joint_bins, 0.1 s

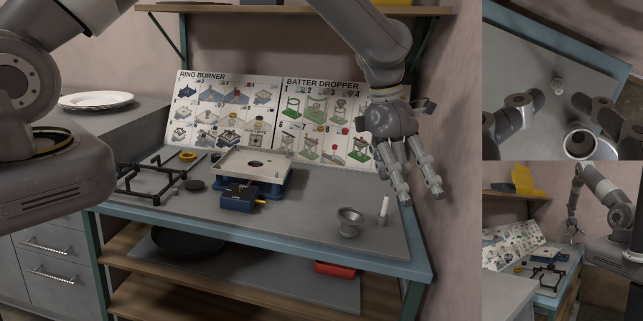R joints 10 46 -19 85 -1 46 88, 679 -292 918, 14 -19 -97, -63 -78 6, 27, tips 0 -32 176, 30 124 158, 0 19 177, -30 123 158. Torso joints 769. Base. Camera -9 -561 1231, 61 68 -39, 75 -66 2

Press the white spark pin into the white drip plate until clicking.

128 128 128 128 128 128 128 27 128 134 126 128 124 131 128 119 125 128 125 131 128 128 128 128
